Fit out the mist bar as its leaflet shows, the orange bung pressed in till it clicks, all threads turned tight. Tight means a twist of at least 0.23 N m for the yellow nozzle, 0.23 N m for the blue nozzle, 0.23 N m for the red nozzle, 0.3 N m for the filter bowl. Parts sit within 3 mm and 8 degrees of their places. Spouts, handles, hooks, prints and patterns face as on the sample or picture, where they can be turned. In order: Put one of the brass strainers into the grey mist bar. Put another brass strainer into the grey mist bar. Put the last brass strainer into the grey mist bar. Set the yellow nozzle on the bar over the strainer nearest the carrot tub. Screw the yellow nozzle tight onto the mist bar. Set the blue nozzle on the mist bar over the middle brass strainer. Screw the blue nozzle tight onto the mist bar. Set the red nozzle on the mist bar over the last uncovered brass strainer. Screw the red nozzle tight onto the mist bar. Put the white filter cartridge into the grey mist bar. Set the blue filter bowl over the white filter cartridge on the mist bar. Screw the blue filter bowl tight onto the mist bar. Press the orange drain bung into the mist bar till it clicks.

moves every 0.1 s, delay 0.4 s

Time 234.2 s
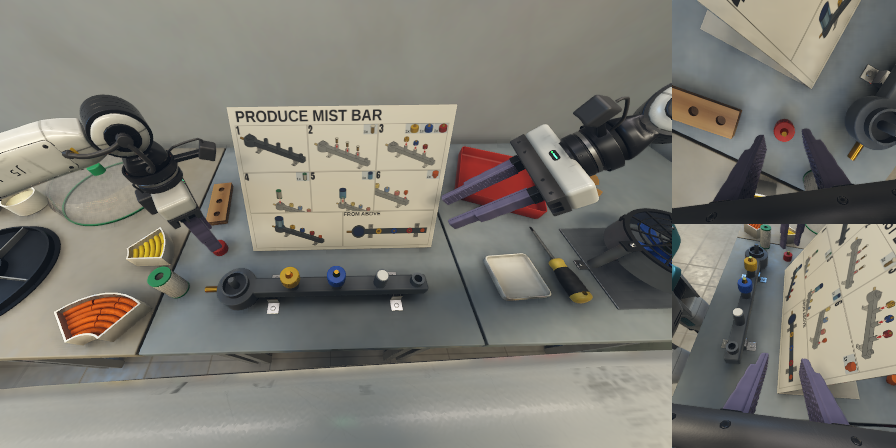C554 R557582317433574507507497600045e637538247 L431607318500600500560500420052e377540267 E497554

hold
hold
L500506500
L501513500
L501520500
L500523500
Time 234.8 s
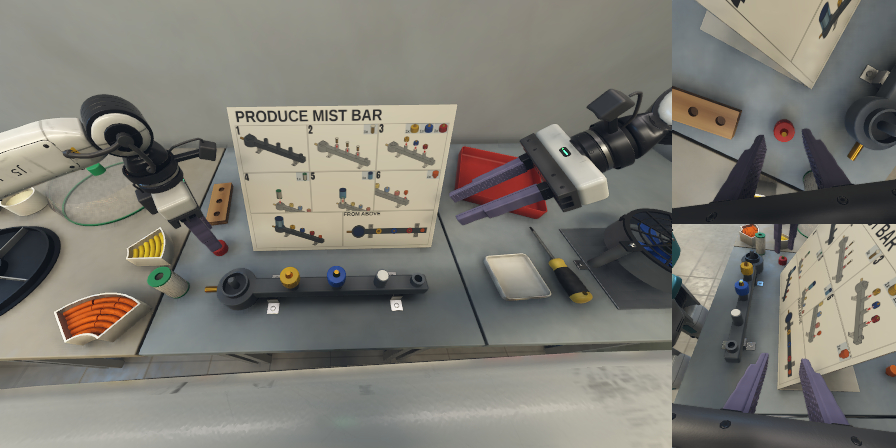C554 R559582318431573506509500600045e637537246 L431607318500600500560500420052e377540267 E497554

L500521499
L500515500
L500508500
hold
L500500500
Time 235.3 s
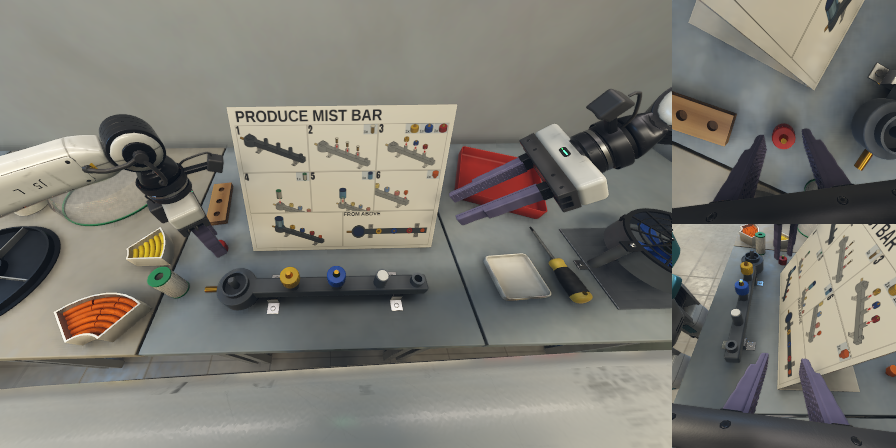C554 R559582318431573506509500600045e637537246 L431614318500600499560500420052e377543267 E497554

L500500500501500500476
hold
hold
hold
hold
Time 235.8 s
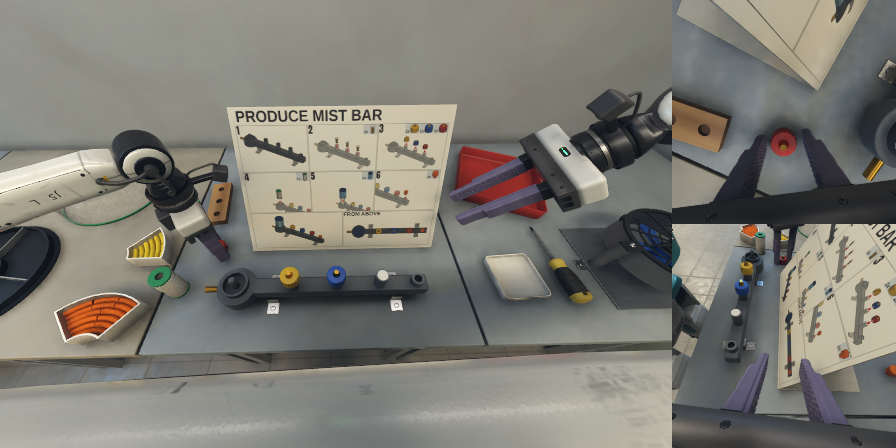C554 R559582318431573506509500600045e637537246 L431618318500600500560500420052e377545267 E497554

hold
hold
L500500500500500500494
hold
hold
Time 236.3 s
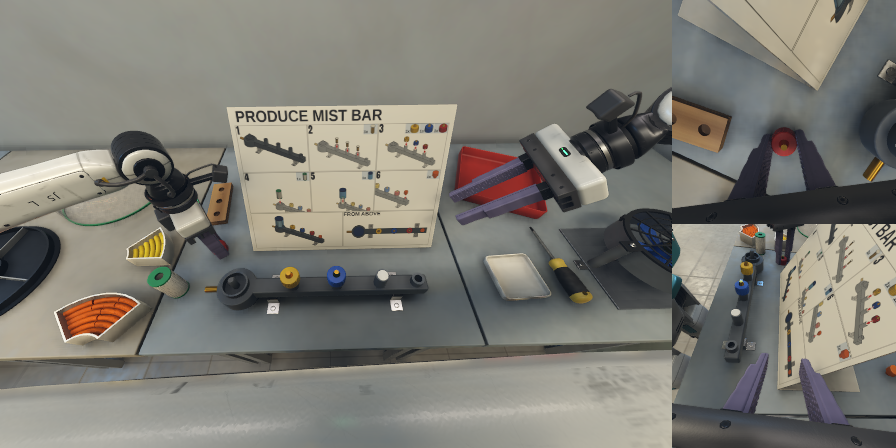C554 R559582318431573506509500600045e637537246 L431618318500600500560500420033e377545266 E497554

L501493500
L504486499500498500500
L516480494500492500500
L530478490499486500500
L541479487499480500500e515494522
L547482486500477500500
L549483487500475500500
L550483489500474499500
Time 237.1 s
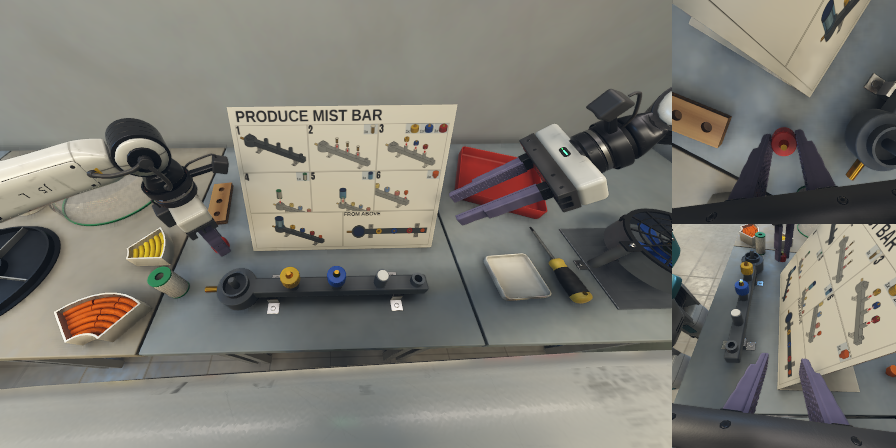C554 R559582318432573506509500600045e637537246 L436612316500600501566501425033e378543268 E497554

L551482492500474499500
L551480494499475500500
L550479497499475500500
L549479498500474499500
L550480496501474499500
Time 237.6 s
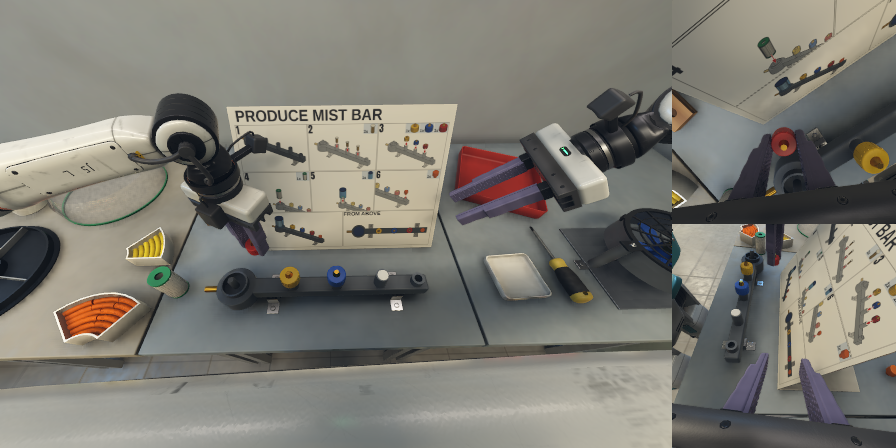C554 R559582318432573506509500600045e637537246 L462602310500600501592500461033e390541282 E497554

L550482493501475500500e547484519
Re501497499 L551486489500475500500e545475514
L550489484500475499500e544478510
L549493479500476499500
L547500476500476499500
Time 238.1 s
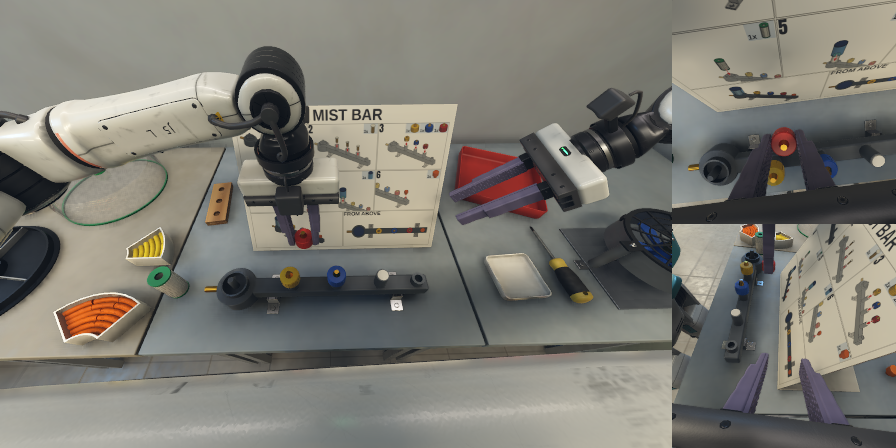C554 R559581318432573506509500600045e637537246 L492589307499600501599501512033e419534298 E497554

L542506478500476499500
L534511481500477499500
L521512487500483499500
L510511494500489500500
L503507498
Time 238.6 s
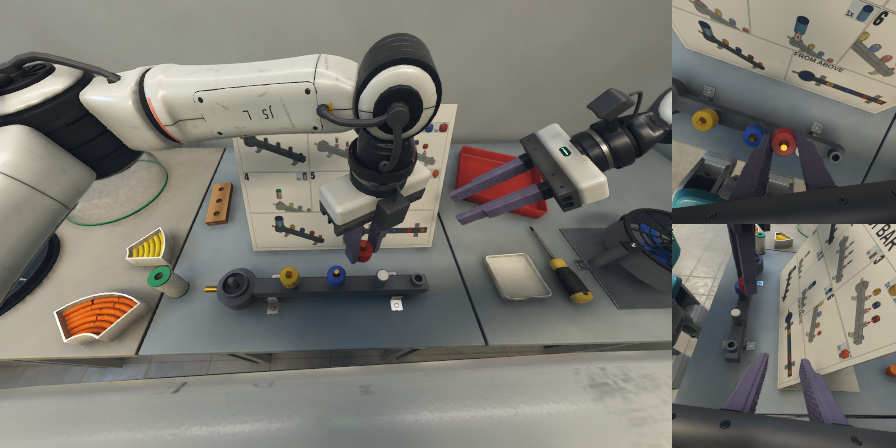C554 R559582318432573506509500600045e637537246 L517588295499600500584500555033e443529301 E497554

hold
L500500500500500499500
hold
L500500500500499500500
L500504500500498500500
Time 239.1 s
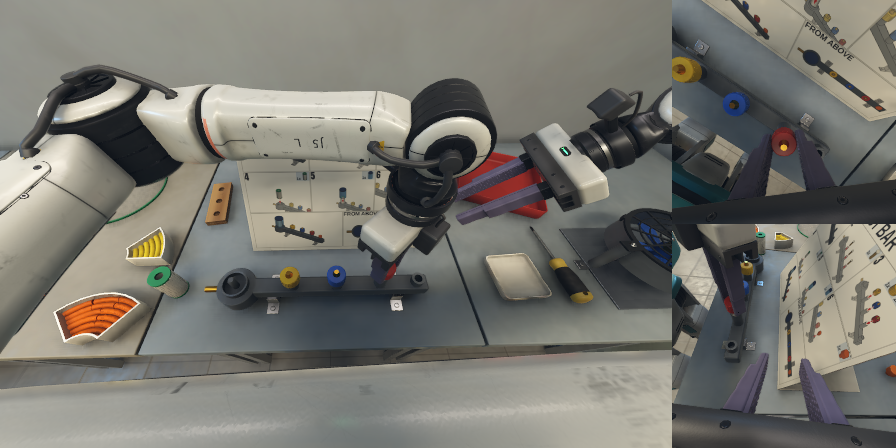C554 R559582318431573506509500600045e637537246 L523592292499600500572500569033e449530301 E497554

L500508500500495500500
L500509500500488500500
L500508500500482500500
L500506500500481500500
L500505500500481500500
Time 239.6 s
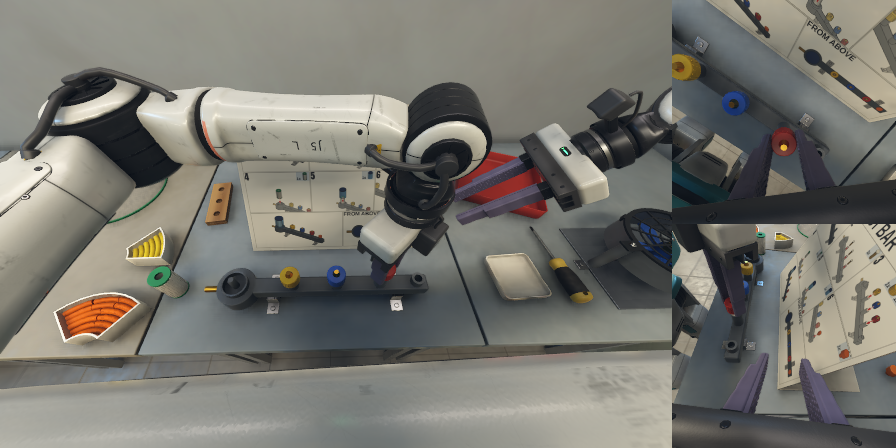C554 R559582318431573506509500600045e637537246 L523594292500600500570500571033e449531301 E497554

L500503500500484500500
L500502500500489500500
L500501500500494500500
hold
hold
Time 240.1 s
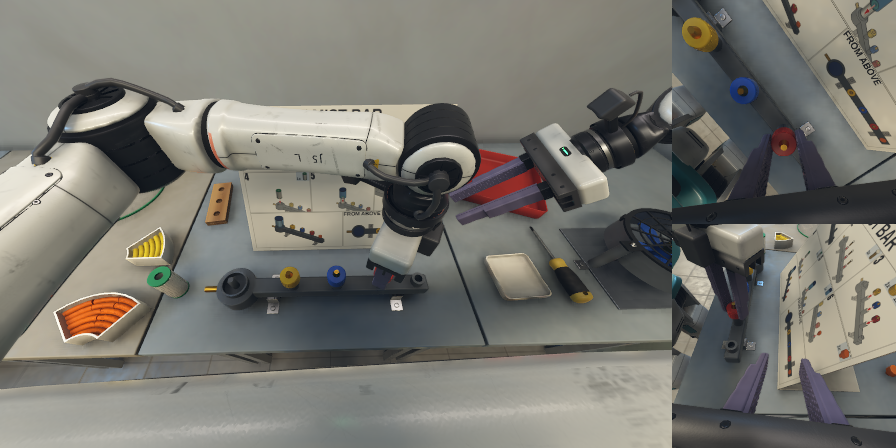C554 R559582318432573506509500600045e637537246 L523597292500600500544500590033e449533301 E497554

L500501500500523500500
L500501500500546500500
L500501500500555500500
L500501500500556500500
L500502500500556500500
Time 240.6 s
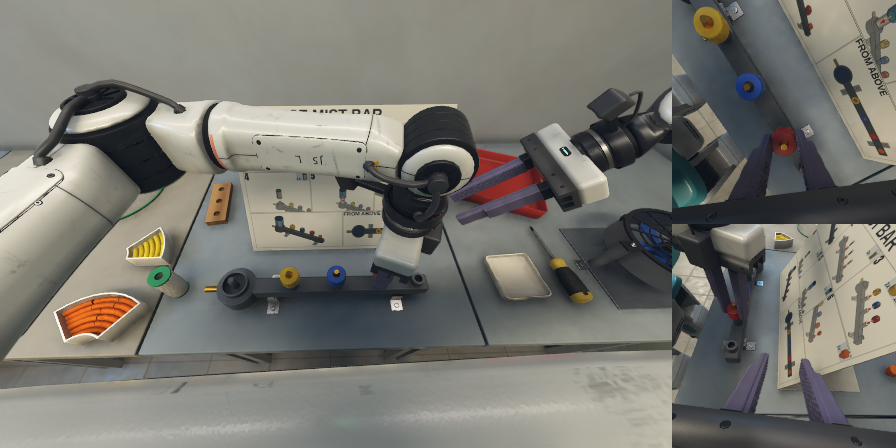C554 R559582318431573506509500600045e637537246 L523598292500600500541500591033e449533301 E497554

L500502500500555500500
L500502500500555500500
L500502500500556500500
L500502500500556500500
L501502500500555500500
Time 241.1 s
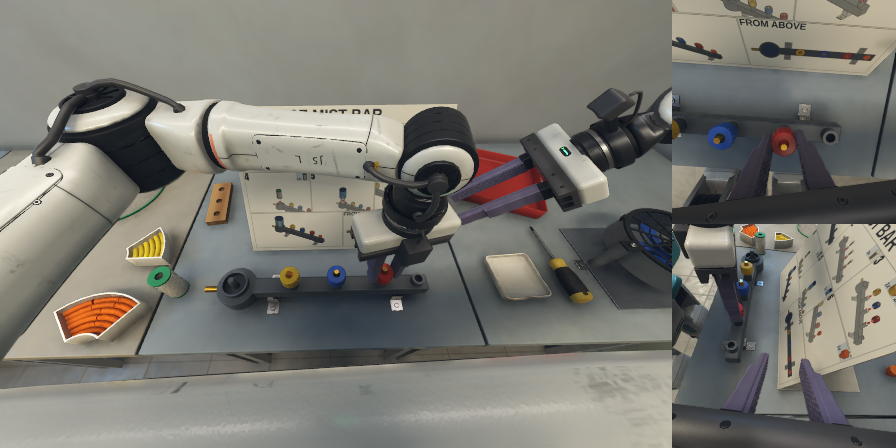C554 R559582318432573506509500600045e637537246 L523598292500600500599500513033e449533301 E497554

L501502500500555500500
L501501500500556500500
L501501500500556500500
L501501500500556500500
L501501500500556500500
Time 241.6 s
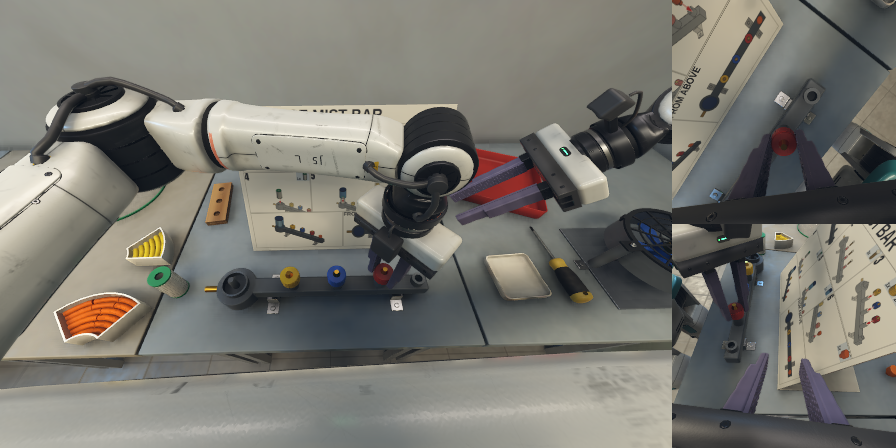C554 R559582318432573506509500600045e637537246 L523598292500600500562500421033e449532301 E497554

L501500500500555500500
L501500500500555500500
L501500500500556500500
L501500500500556500500
L501499500500556500500
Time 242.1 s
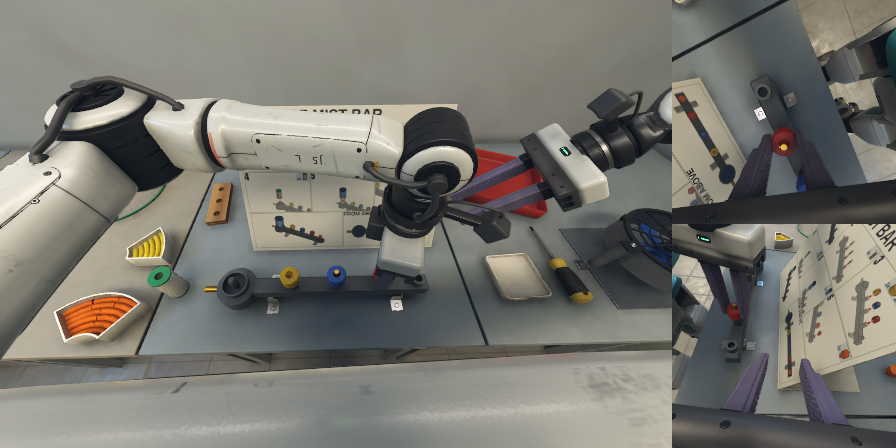C554 R559582318432573506509500600045e637537246 L523598292500600500463500407033e449532301 E497554

L501499500500556500500
L500499500500555500500
L500499500500555500500
L500499500500556500500
L500499500500556500500
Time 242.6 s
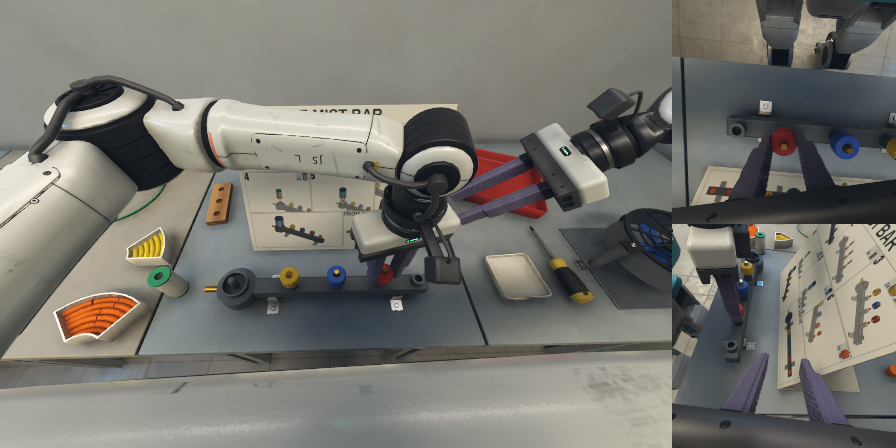C554 R559582318432573506509500600045e637537246 L523598292500600500401500485033e449532301 E497554

L500499500500556500500
L500499500500555500500
L500499500500551500510
L500499500500533500500
hold
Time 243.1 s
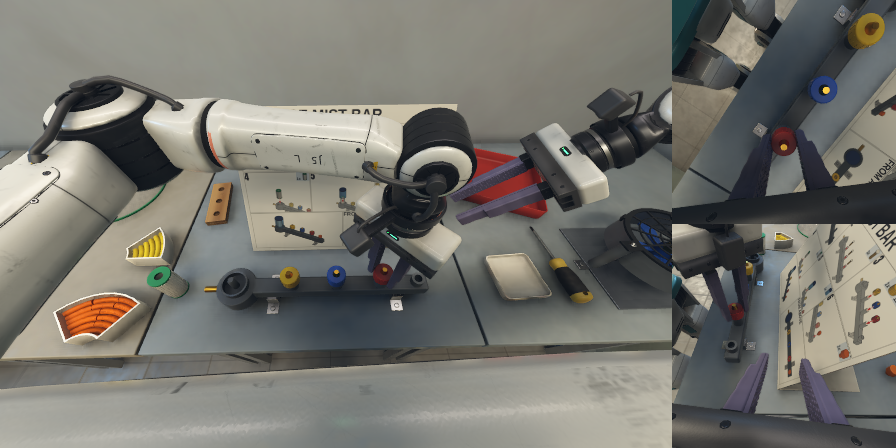C554 R559582318431573506509500600045e637537246 L523598292500600500437500578033e449532301 E497554

hold
hold
hold
L500501500500496500500
L500501500500477500500
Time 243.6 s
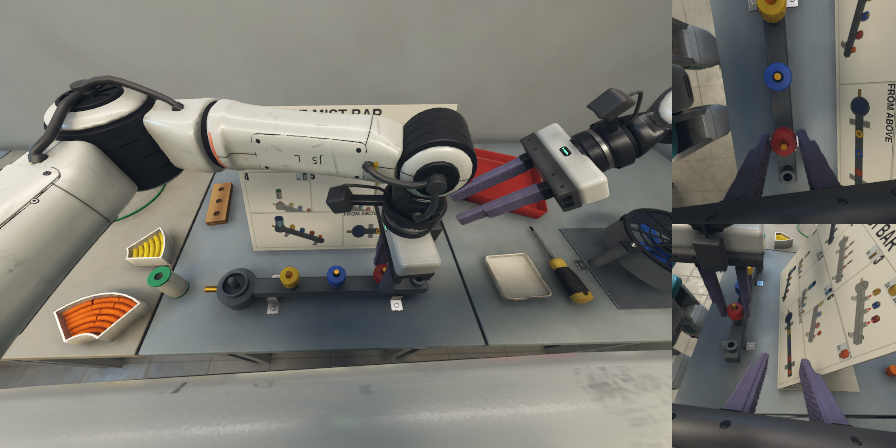C554 R559582318431573506509500600045e637537246 L523598292500600500492500600043e449532301 E497554

L500500500500457500500
L500500500500447500500
L500500500500444500500
L500500500500444500500e501502501
L500500499500445500500
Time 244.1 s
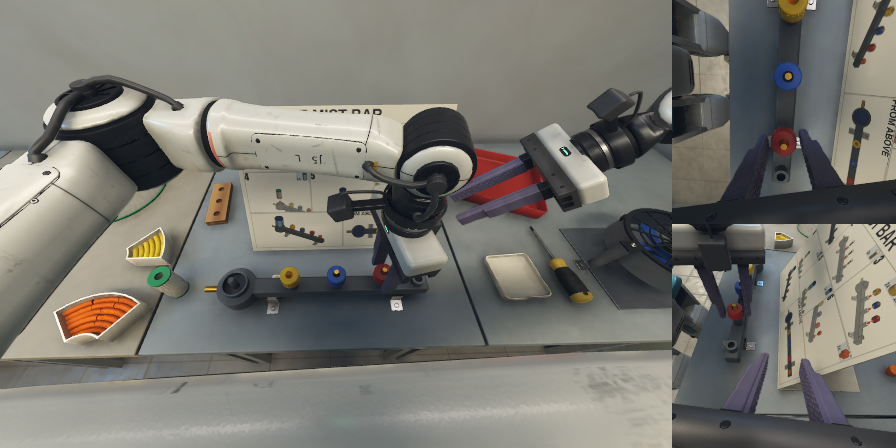C554 R559582318431573506509500600045e637537246 L523598292500600500460500592043e449532301 E497554

L500500499500445500500
L500500500500444500500
L500500500500444500500
L500500500500445500500
L500500500500445500500
